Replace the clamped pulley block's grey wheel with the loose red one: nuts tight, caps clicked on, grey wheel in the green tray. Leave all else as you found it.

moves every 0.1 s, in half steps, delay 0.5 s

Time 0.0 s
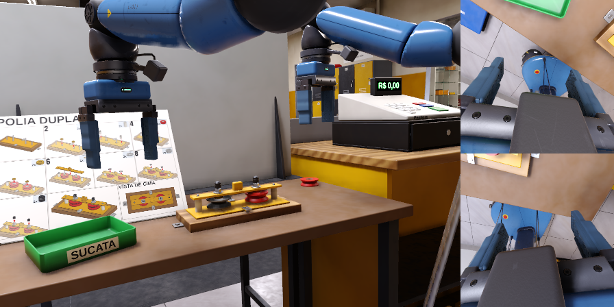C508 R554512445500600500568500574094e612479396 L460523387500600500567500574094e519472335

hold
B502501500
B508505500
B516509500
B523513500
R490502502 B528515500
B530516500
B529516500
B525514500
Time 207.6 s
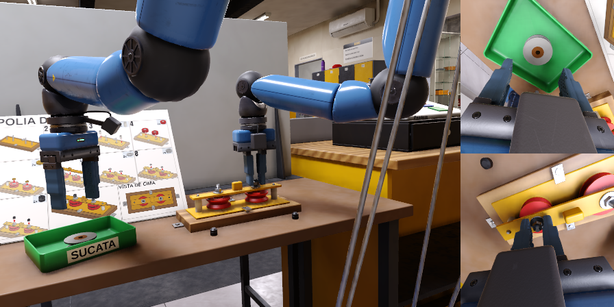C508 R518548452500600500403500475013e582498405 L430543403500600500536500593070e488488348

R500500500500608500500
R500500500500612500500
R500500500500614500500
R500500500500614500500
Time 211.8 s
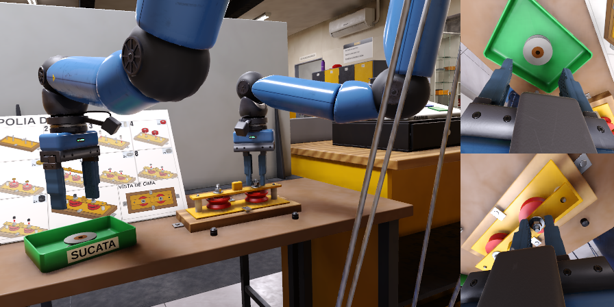C508 R518548452500600501600500493023e582498405 L430543403500600500536500593070e488488348

R500498500500386500500
R500498500500386500500
R500500500500386500500
R500500500500388500500
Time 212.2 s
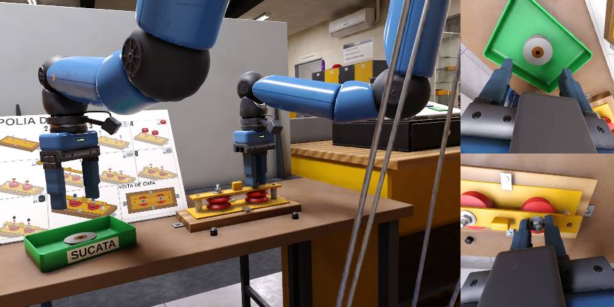C508 R518548452500600500569500572023e582498405 L430543403500600500536500593070e488488348

R500498500500388500500
R500498500500386500500
R501500499500386500500
R501500499500386500500
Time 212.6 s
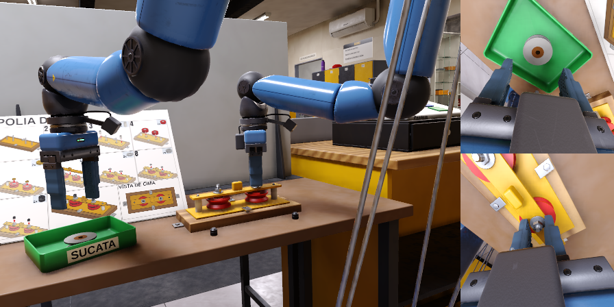C508 R518548452499600500489500599023e582498405 L430543403500600500536500593070e488488348

R500500500500386500500
R500500500500396500478
R501500499500436500500
R501500499501478501500
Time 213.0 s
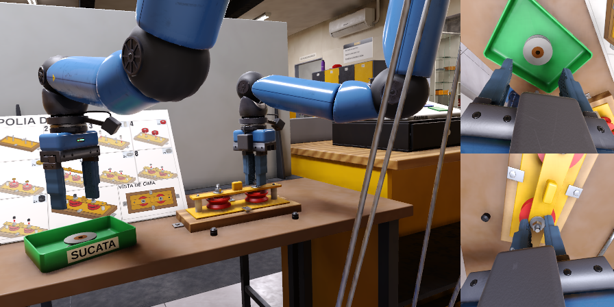C508 R517548452500600499417500555023e582498405 L430543403500600500536500593070e488488348

hold
R500498500500500500500
hold
R500498500500508500500
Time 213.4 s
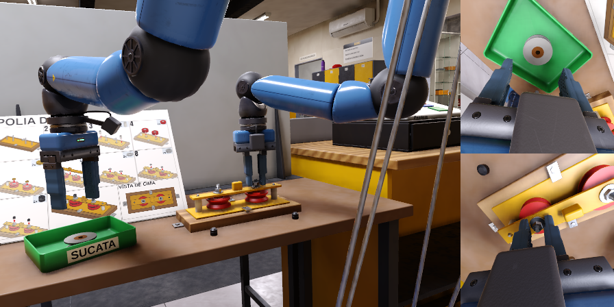C508 R517548452500600499402500480023e581498405 L430543403500600500536500593070e488488348

R500500500500548500500
R500500500500592500500
R500500500500610500500
R500500500500614500500
R500500500500614500500
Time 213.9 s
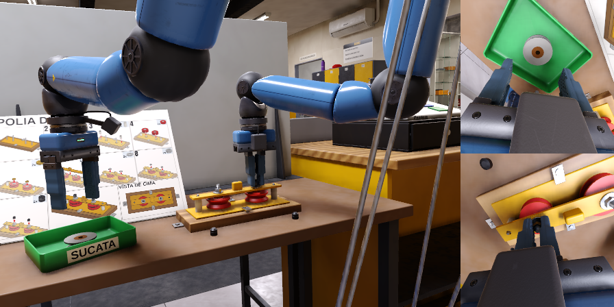C508 R518548452500600500403500475013e582498405 L430543403500600500536500593070e488488348

R500500500500614500500
R500500500499614499500
R501500499499612499500
R501500499500612500500
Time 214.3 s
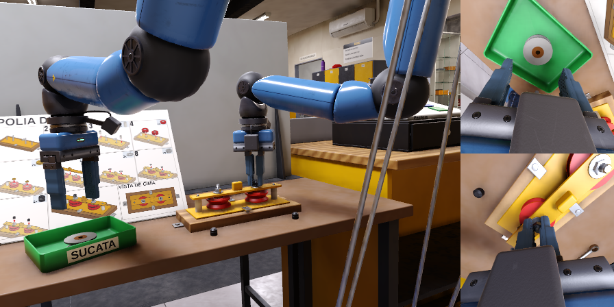C508 R517548452500600500405500533013e582498405 L430543403500600500536500593070e488488348

R501500499500614500500
R501500499500614500500
R501500499500614500500
R501500499500614500500
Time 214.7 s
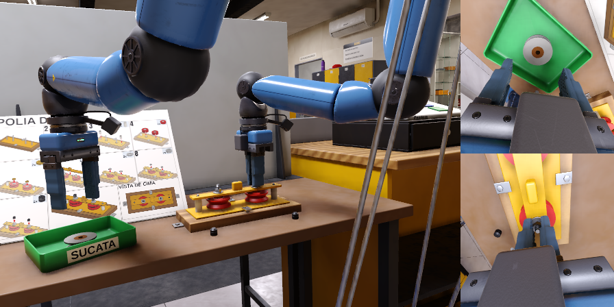C508 R517548452500600500465500594013e582498405 L430543403500600500536500593070e488488348

R501500499500612500500
R501500499500612500500
R501500499500614500500
R501500499500614500500
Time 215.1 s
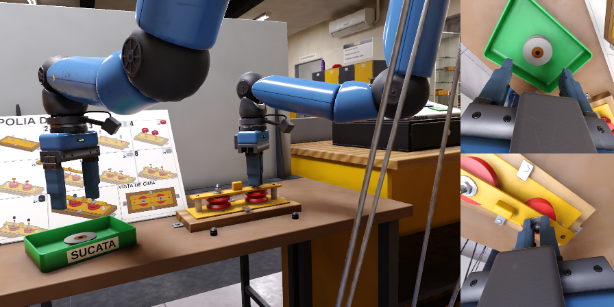C508 R517548452500600500549500587013e582498405 L430543403500600500536500593070e488488348

R500500497500612500500
R500500497500612500500
R500500497499614501500
R500500497499614501500
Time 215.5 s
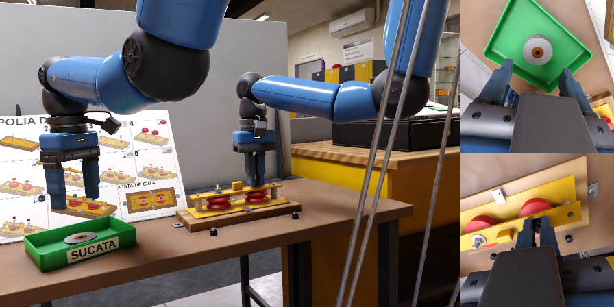C508 R517548452500600501598500519013e582498405 L430543403500600500536500593070e488488348

R500500497500614500500
R499500499500614500500
R499500499500604500510
R499500499500564500500
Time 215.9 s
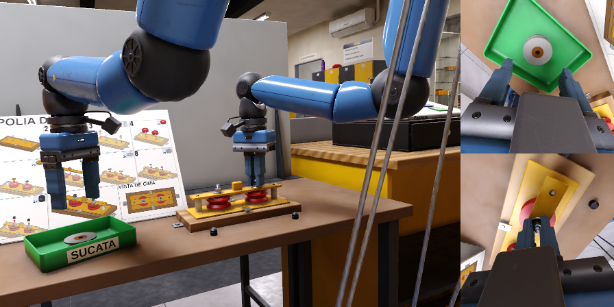C508 R518548452501600501578500437013e582498405 L430543403500600500536500593070e488488348

R499500499500522500500
hold
hold
hold
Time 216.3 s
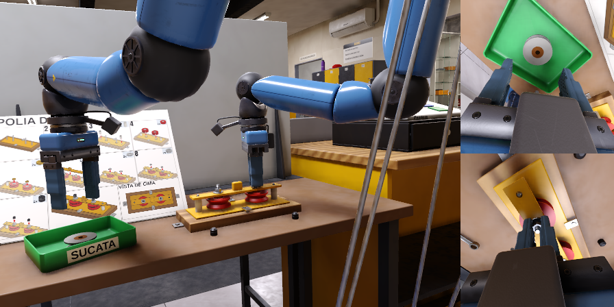C508 R518548452501600500501500400013e582498405 L430543403500600500536500593070e488488348

R500498500500492500500
R501498501500452500500
R501498501500408500500
R500500500500390500500
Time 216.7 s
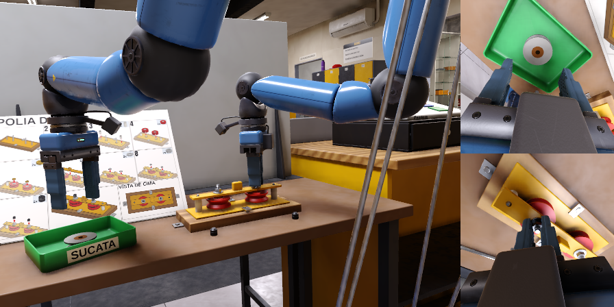C508 R518549452501600500472500404022e582498405 L430543403500600500536500593070e488488348

R500500500500386500500
R501500499500386500500
R500500500499388501500
R500500500500386500500
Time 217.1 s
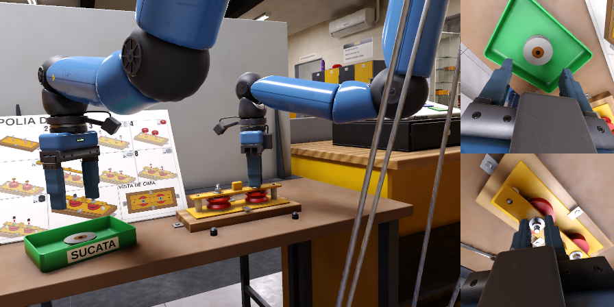C508 R517548452501600500488500401023e581498405 L430543403500600500536500593070e488488348

R500498500500386500500
R500498500500388500500
R500500500500388500500
R500500500500386500500
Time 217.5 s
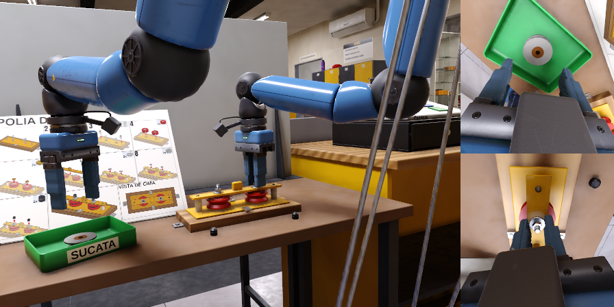C508 R518548452501600501568500426023e582498405 L430543403500600500536500593070e488488348

R500500500500386500500
R500500500500386500500
R501500499500386500500
R500498500500388500500
